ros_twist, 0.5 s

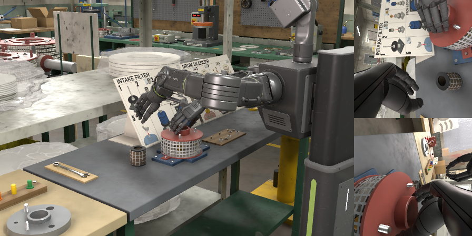R 379 250 104, 53 14 -83, -23 97 1, 73, tips 13 -3 104, 18 82 105, 4 81 105, -11 82 102, -23 82 89. L 353 447 181, 26 45 -85, -86 50 0, 14, tips 13 -26 104, 17 -53 105, 3 -53 105, -10 -53 102, -23 -55 92. Base. Camera -868 1276 614, 75 -60 -28, -62 -78 1

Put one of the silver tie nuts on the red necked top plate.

right_twist: {linear: {x: 0.000, y: 0.001, z: 0.136}, angular: {x: 0.00, y: 0.00, z: 0.00}}
right_gripper: {position: 0.072}
right_thumb: {thumb_x: 0.000, thumb_y: 0.000, thumb_z: 0.000}
right_index: {index_x: 0.000, index_y: 0.000, index_z: 0.000}
right_middle: {middle_x: 0.000, middle_y: 0.000, middle_z: 0.000}
right_ring: {ring_x: 0.000, ring_y: 0.000, ring_z: 0.000}
right_little: {little_x: 0.000, little_y: 0.000, little_z: 0.000}
left_twist: {linear: {x: 0.000, y: 0.000, z: 0.000}, angular: {x: 0.00, y: 0.00, z: 0.00}}
left_gripper: {position: 0.014}
left_thumb: {thumb_x: 0.000, thumb_y: 0.000, thumb_z: 0.000}
left_index: {index_x: 0.000, index_y: 0.000, index_z: 0.000}
left_middle: {middle_x: 0.000, middle_y: 0.000, middle_z: 0.000}
left_ring: {ring_x: 0.000, ring_y: 0.000, ring_z: 0.000}
left_little: {little_x: 0.000, little_y: 0.000, little_z: 0.000}
cmd_vel: {linear: {x: 0.000, y: 0.000}, angular: {z: 0.000}}
